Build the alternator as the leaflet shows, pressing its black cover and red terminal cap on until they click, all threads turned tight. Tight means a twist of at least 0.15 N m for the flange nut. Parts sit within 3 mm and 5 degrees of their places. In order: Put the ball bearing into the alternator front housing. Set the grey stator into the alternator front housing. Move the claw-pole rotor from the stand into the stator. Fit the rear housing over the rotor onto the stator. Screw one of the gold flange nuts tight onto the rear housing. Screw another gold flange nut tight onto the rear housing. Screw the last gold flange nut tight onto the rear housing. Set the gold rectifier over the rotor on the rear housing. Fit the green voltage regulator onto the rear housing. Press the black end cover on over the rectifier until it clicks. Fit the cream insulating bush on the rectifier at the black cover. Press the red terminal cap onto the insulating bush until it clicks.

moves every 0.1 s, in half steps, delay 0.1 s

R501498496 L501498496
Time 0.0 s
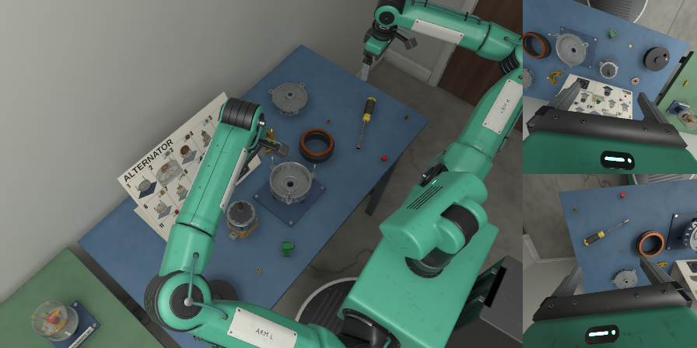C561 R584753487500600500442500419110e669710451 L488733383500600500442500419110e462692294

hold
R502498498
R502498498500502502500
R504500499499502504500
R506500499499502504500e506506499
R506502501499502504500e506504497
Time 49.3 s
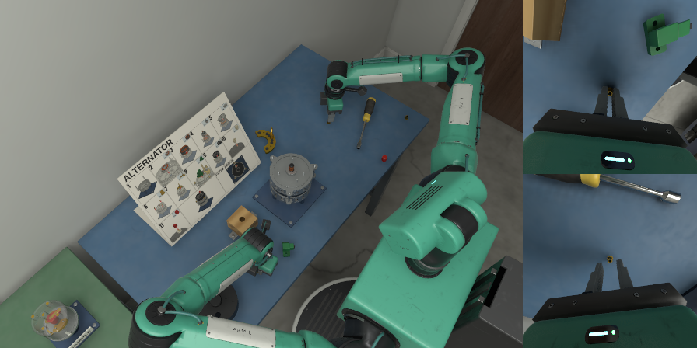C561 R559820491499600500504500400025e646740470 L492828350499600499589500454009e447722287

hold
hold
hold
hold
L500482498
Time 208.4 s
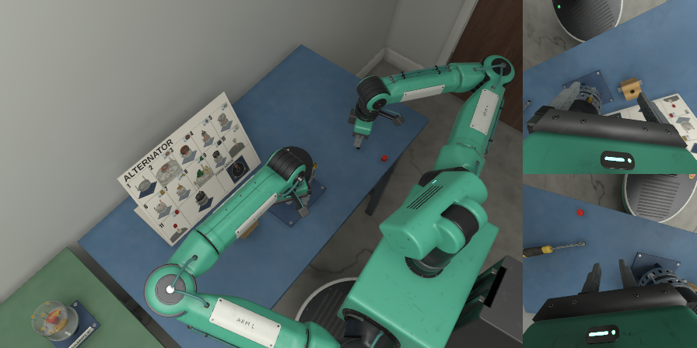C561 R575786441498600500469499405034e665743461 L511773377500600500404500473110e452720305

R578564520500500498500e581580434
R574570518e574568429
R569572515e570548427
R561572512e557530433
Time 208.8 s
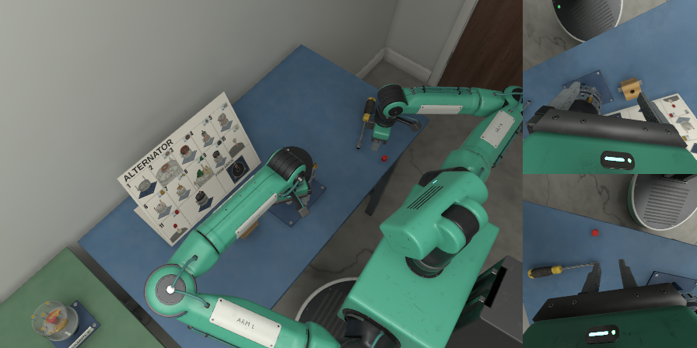C561 R591800446499600500469499405034e684759447 L511773377500600500404500473110e452720305

R547566510e544520445
R531558506e525510465
R520548505e515504480
R508536501e505502493
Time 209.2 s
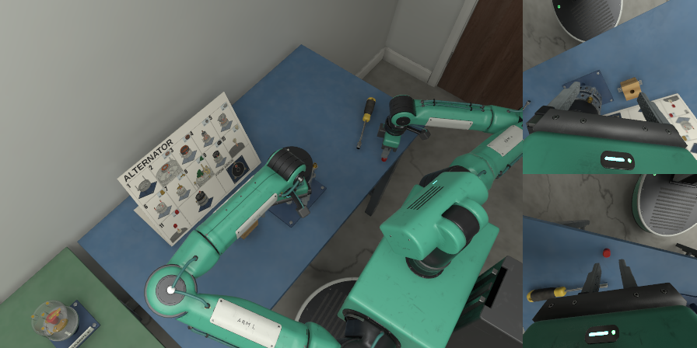C561 R602815449499600500469499405034e694764435 L511773377500600500404500473110e452720305

R502524498
R500510498
hold
hold
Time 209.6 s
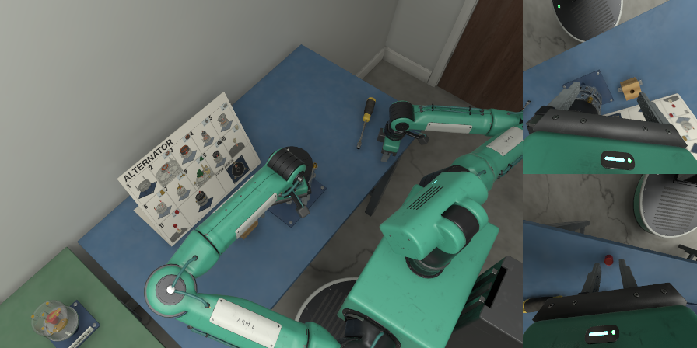C561 R603821449499600500469500405034e695765433 L511773377500600500404500473110e452720305

R501498496
hold
hold
R499498496
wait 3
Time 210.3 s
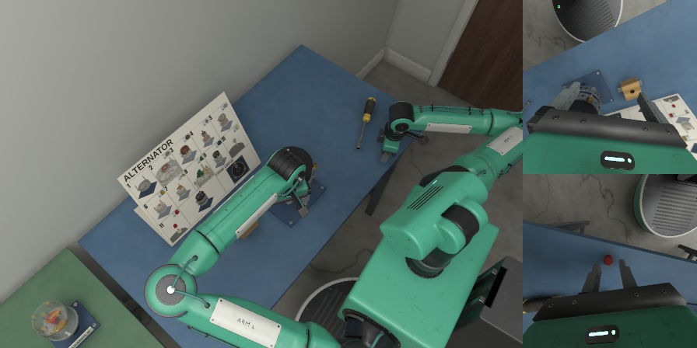C561 R602821449499600500469500405034e694764433 L511773377500600500404500473110e452720305

R502512498
R504524499
R504524499e499480506
R504518499e499476508
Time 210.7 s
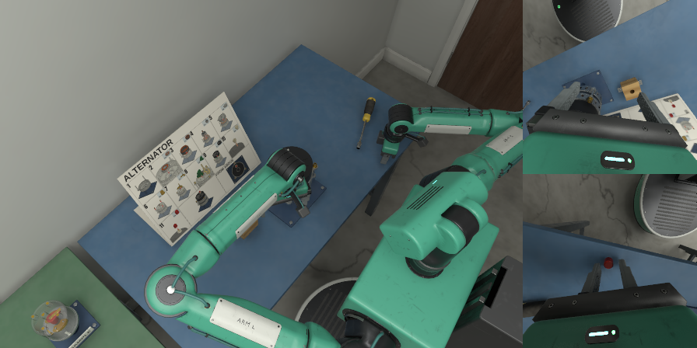C561 R603825449499600500469500405034e695764433 L511773377500600500404500473110e452720305

R502510498502500500500
hold
hold
R500498498500500500466
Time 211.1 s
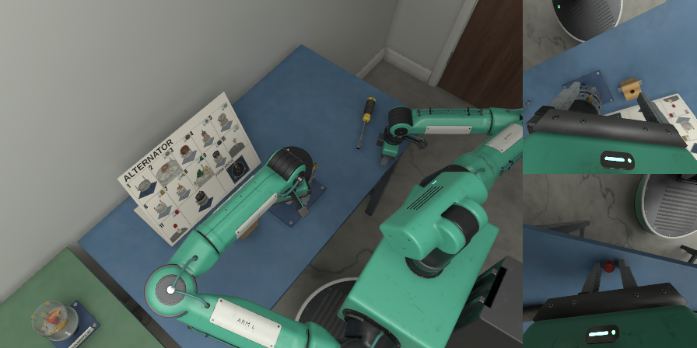C561 R603827449499600501469500405034e695761434 L511773377500600500404500473110e452720305

hold
hold
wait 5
R500498500
hold
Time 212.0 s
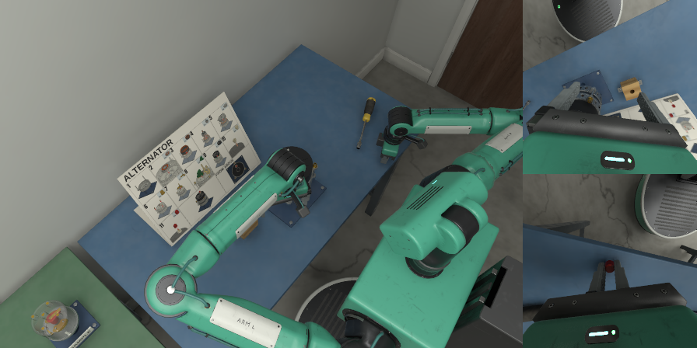C561 R603827449499600500469500405017e695761434 L511773377500600500404500473110e452720305

hold
hold
R500480498
R500460498
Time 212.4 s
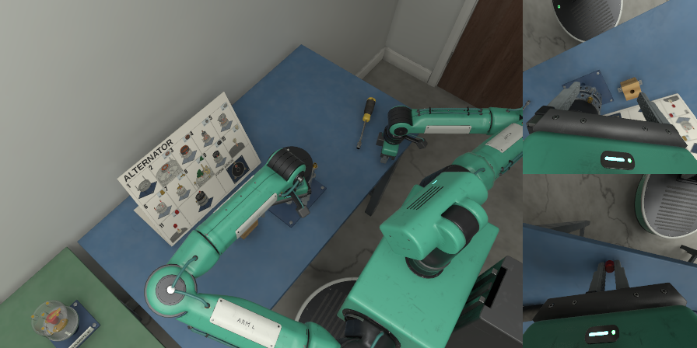C561 R603827450499600500469500405017e695761434 L511773377500600500404500473110e452720305

R498442498
R495432495e495506505
R475424491e474502531
R451424485
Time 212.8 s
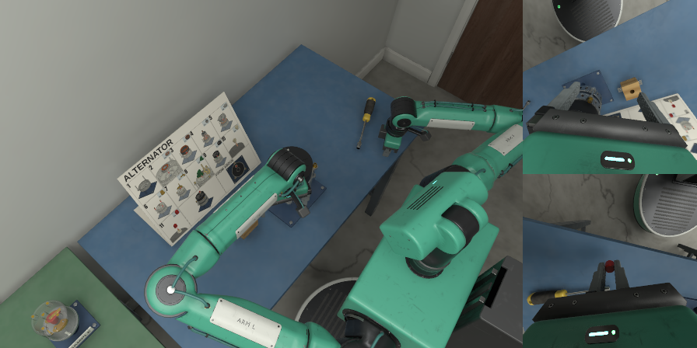C561 R602814449499600501469500405017e695762434 L511773377500600500404500473110e452720305

R430430479
R417436473
R409440470
R407444471500502500500
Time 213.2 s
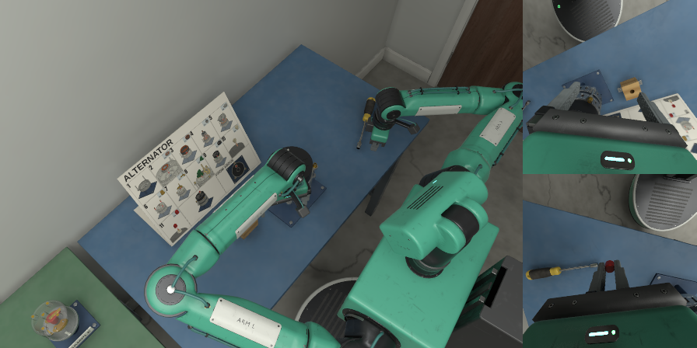C561 R587799445500600501469501405017e681754450 L511774377500600500404500473110e452720305

R407448471
R405450469
R403454469e383428547
R403454469e382428535
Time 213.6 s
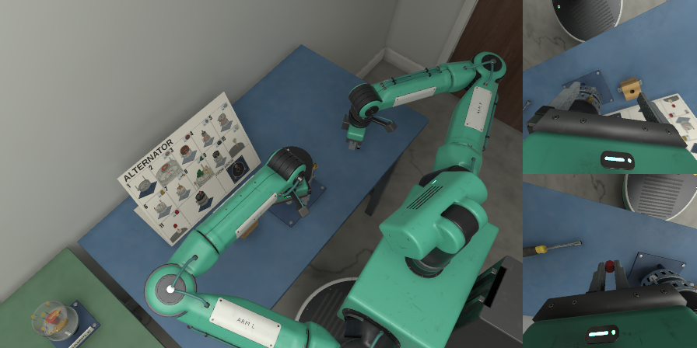C561 R566789439500600501468501405017e658740465 L511773377499600500404500473110e452720305

R403454471e384432523
R403454469
R403456469
R403458469
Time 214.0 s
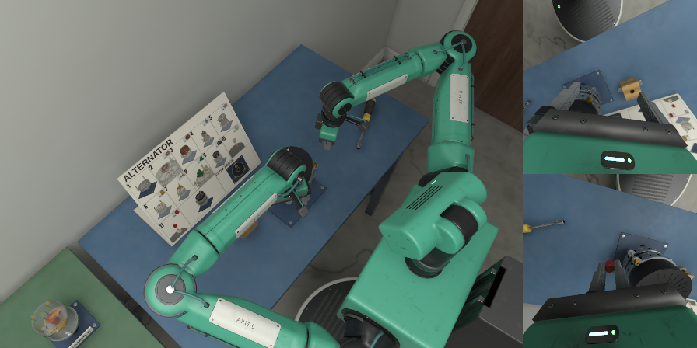C561 R545779433500600501468501405017e632725471 L511773377500600500404500473110e452720305

R403460471
R403462471e397458486
R413470472e410464482
R425476476e422474482
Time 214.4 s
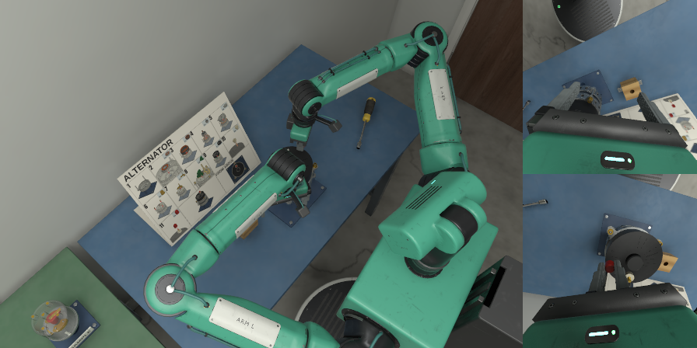C561 R524771427500600500468500405017e609715469 L511773377500600500404500473110e452720306

R442488480
R456498484
R475510491
R490514497
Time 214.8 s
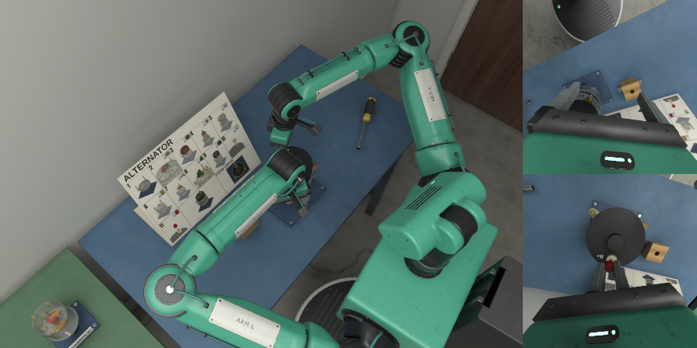C561 R512769424500600500468500405017e595711466 L511773377500600500404500473110e452720306

R500510498
hold
hold
hold
R500502498498500500500
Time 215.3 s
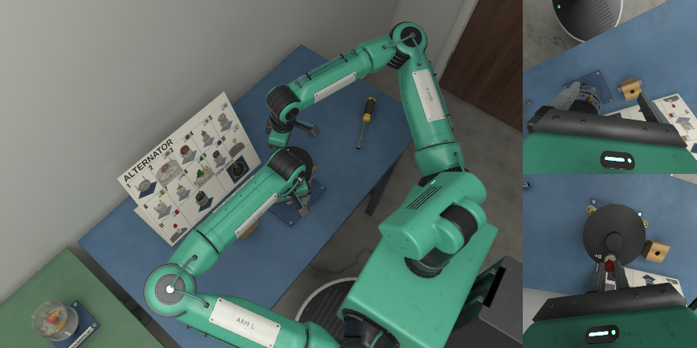C561 R512771424499600500468500405017e594712466 L511773377500600500404500473110e452720306

R502504498
R502506498
R503506496
hold
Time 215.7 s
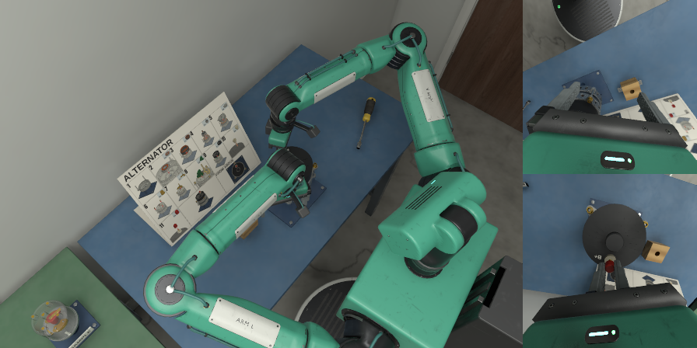C561 R512772424500600499468499405017e594713467 L511773377500600500404500473110e452720306

hold
R500498498
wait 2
R500502498
R500504498
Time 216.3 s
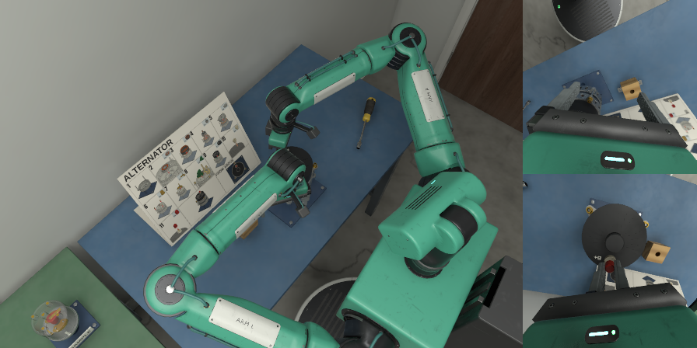C561 R512773424500600499468499405017e594714467 L511773377500600500404500473110e452720306

R501508496
R501510496500500502500
R502510498
R502510498
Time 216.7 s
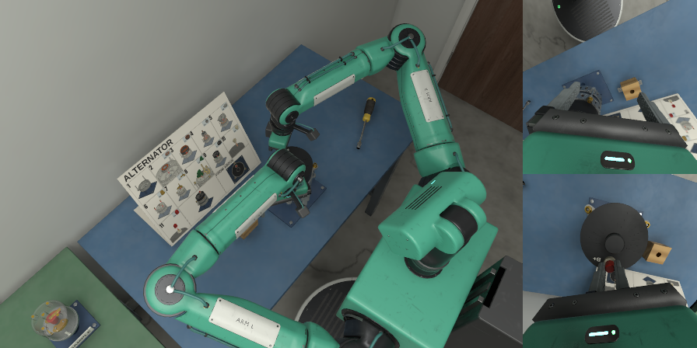C561 R512775424499600499468499405017e594714467 L511773377500600500404500473110e452720306

R502516498
R502522498
R500524498
R501528496
